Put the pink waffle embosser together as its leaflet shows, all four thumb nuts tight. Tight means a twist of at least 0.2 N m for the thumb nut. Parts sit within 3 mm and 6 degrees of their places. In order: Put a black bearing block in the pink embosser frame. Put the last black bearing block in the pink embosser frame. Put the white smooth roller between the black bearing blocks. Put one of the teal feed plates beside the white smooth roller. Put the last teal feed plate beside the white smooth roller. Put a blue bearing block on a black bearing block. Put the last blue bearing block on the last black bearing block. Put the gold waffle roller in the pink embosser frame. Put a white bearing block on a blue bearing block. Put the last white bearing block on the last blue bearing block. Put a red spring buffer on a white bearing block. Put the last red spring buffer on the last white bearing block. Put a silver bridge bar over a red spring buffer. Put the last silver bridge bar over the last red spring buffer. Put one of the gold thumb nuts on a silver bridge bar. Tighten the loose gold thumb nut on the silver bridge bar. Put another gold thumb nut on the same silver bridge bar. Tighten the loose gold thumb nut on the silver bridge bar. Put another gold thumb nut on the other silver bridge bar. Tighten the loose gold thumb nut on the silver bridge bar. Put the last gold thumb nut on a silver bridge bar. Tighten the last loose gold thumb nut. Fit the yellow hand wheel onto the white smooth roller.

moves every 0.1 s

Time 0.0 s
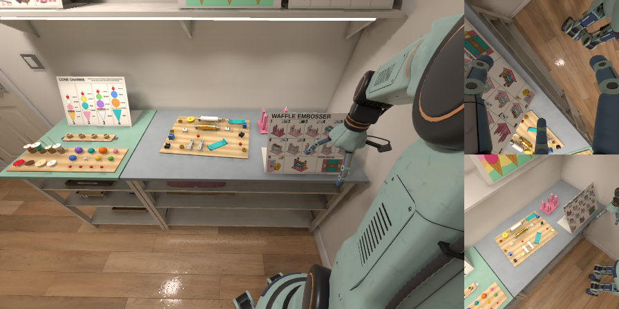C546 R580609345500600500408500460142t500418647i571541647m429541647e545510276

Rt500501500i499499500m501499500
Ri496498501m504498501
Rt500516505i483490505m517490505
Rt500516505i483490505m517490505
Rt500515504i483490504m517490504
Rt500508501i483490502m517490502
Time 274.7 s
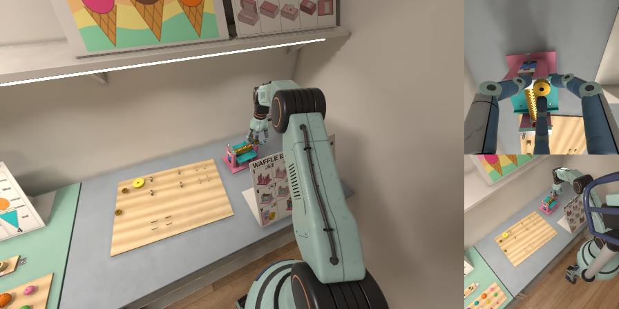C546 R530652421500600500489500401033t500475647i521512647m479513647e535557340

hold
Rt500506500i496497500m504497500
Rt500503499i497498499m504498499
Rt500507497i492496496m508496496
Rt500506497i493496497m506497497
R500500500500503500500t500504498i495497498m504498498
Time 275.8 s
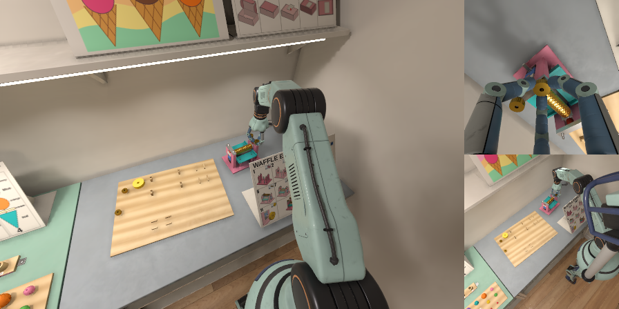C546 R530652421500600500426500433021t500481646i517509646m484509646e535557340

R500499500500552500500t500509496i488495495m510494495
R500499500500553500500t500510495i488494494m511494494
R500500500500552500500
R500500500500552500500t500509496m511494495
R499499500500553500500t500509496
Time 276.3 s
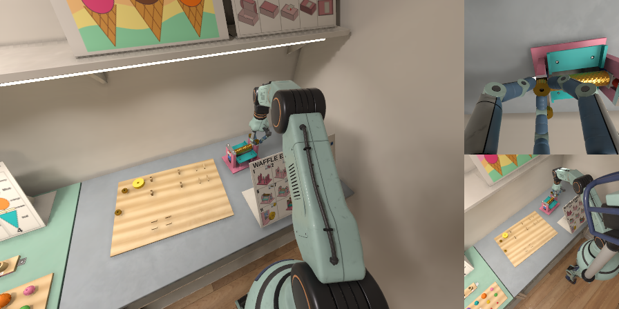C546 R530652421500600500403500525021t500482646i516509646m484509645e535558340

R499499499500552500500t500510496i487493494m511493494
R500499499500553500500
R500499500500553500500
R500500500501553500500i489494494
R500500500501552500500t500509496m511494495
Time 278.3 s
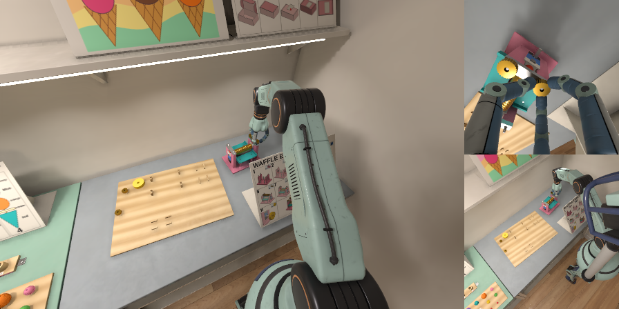C546 R530652421500600500556500417021t500482646i516509646m484509646e535558340

R500499500500530500500
R500499500500511500500
Rt500507497i490495495m508494496
Rt500506498i492496496m507495497
hold
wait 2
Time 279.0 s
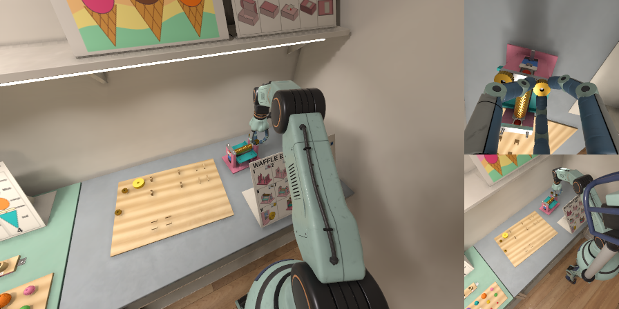C546 R530652421500600500522500403022t500481646i517509646m484509646e535558340

Rt500505498i492496497m506496497
Ri493496497
Rm505496497
Ri493497497
Rt500504498
R500499500t500502499i497498499m503498499
R500498500t500501500i500499500m501500500
R500497500500496500500t500498500i502501500m498501500
R500498499500489500500t500496500i504502500m496502500
R500499499500476500500t500495500
R500500500500462500500t500497500
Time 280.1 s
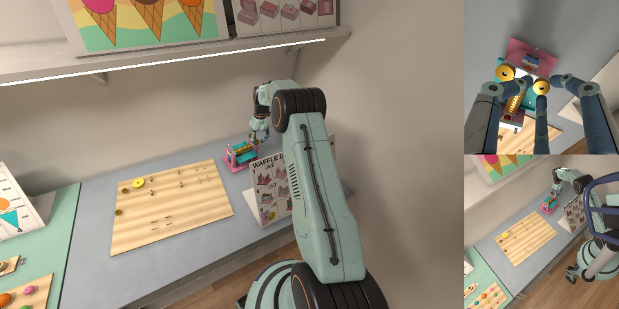C546 R530651420500600500547500412030t500477647i521511647m480511646e535557340

R500500500500453500500t500498500i501501500
R500501500500450500500t500499500m499501500
R500501500500450500500
R500501500500450500500
R500500500500449500500
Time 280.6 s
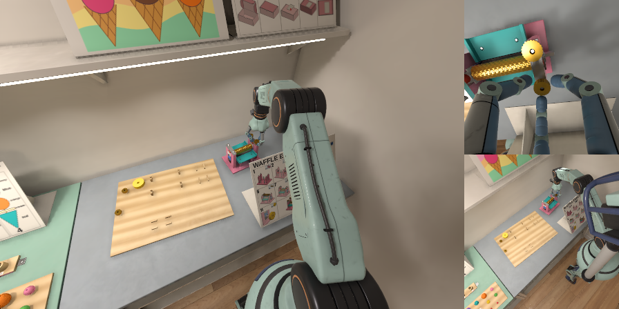C546 R530652420500600500597500477033t500475647i521512647m479512646e535557340

R500500500500450500500i501501500
R500500500499451500500
R500500500499451500500
R500501500500450500500
R500501500500449500500
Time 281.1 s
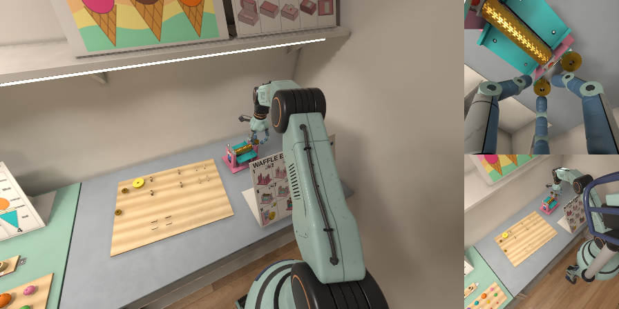C546 R530652420500600500569500572034t500475647i522513647m479512646e535557340

R500500500500449500500
R500500500500450500500
R500501500500449500500
R500501500500450500500
R500500500500450500500
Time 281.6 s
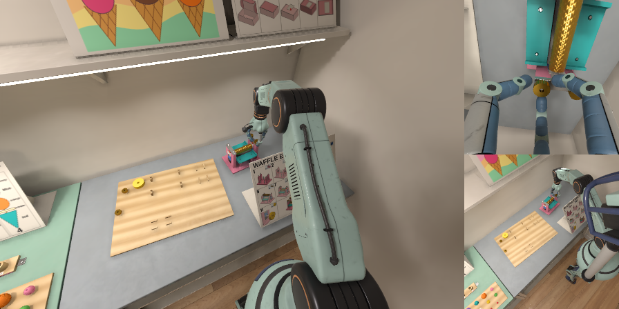C546 R530652420500600500481500598034t500475647i522513647m479512646e535557340

R500500500500450500500
R500500500500449499500
R500501500500450499500
R500500500499461500500
R500500500499481500500
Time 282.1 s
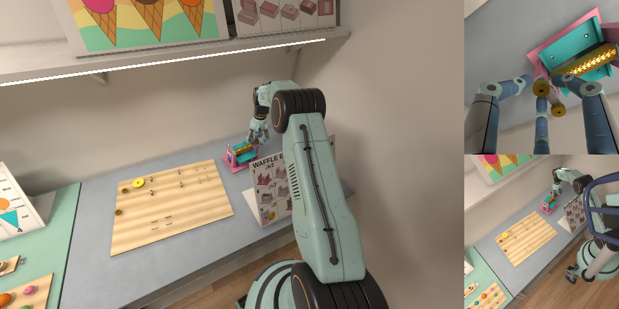C546 R530652420500600500415500553034t500475647i522513647m479512646e535558340

hold
hold
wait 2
R500501500
hold
R500501500
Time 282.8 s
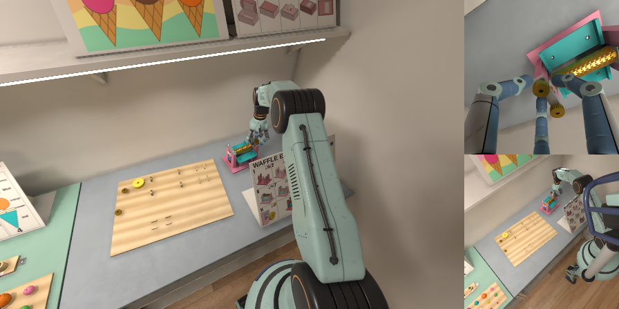C546 R530653420500600500415500552034t500475647i522513647m479512646e535558341

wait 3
Rt500505500i496497500m504498500
hold
Rt500505500i496498500
Rt500505500i495498500m504498500
Rt500501500i495498500m504498500
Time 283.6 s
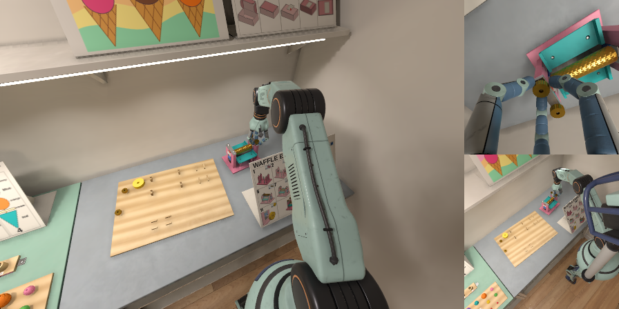C546 R530653420500600500415500553024t500480647i518510647m482511647e535558341

Rt500504498i495497498m504497498
Rt500512494i487492492m514491492
Rt500516492i483490489m518489489
R500500500500511500500t500515493i485491491m517490490
R500499500500530500500
